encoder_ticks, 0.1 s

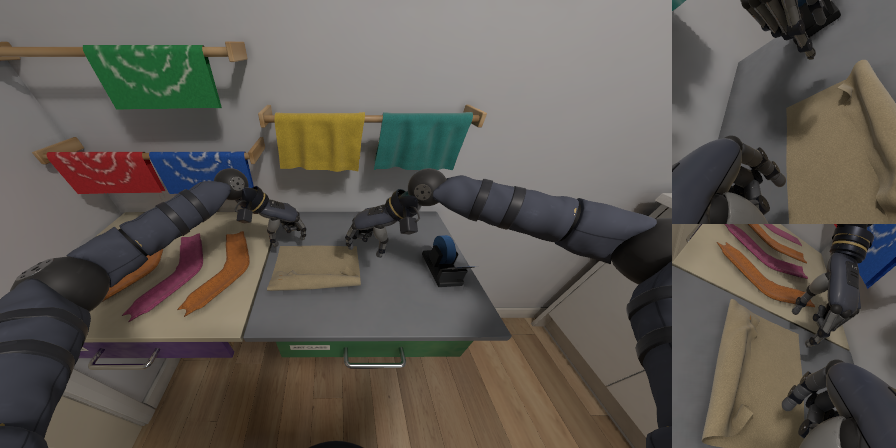R joints 93 41 -94 97 102 -52 -17, 546 -75 901, 0 1 -100, 35 94 1, 40, tips 15 9 125, 15 84 126, 7 44 74, -10 40 66, -22 39 59. L joints 75 37 -71 76 98 -66 -38, 619 136 867, 0 -1 -100, -33 94 -1, 42, tips 15 -7 124, 15 -85 126, 6 -44 74, -10 -40 67, -21 -39 60. Torso joints 594. Base. Head 0 39. Camera 136 0 1316, 78 0 -63, 0 -100 0
3103,2512,983,3150,3210,1458,1855,40,15,9,125,15,84,126,7,44,74,-10,40,66,-22,39,59,2900,2468,1245,2912,3164,1296,1618,42,15,-7,124,15,-85,126,6,-44,74,-10,-40,67,-21,-39,60,594,0,0,2048,2047,2492

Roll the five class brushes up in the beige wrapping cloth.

3079,2462,999,3065,3251,1439,1754,40,15,9,125,15,85,126,6,44,74,-10,40,66,-21,40,59,2899,2448,1252,2870,3184,1272,1551,39,15,-10,124,15,-83,126,6,-44,74,-10,-40,66,-21,-39,59,593,0,0,2048,2047,2492
